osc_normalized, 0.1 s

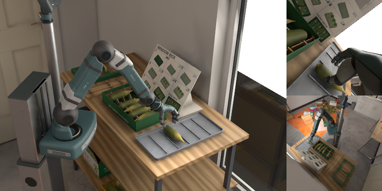R 488 321 931, 17 -5 -98, 68 73 8, 48, tips 15 16 124, 24 78 125, 7 79 126. Base. Camera 772 -1388 2199, -20 82 -54, 97 24 0

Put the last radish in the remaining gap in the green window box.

[0.001, -0.002, -0.050, -0.005, 0.008, 0.000, -0.04, 0.000, 0.000, 0.000, 0.000, 0.000, 0.000, 0.000, 0.000, 0.000, 0.000, 0.000, 0.000]
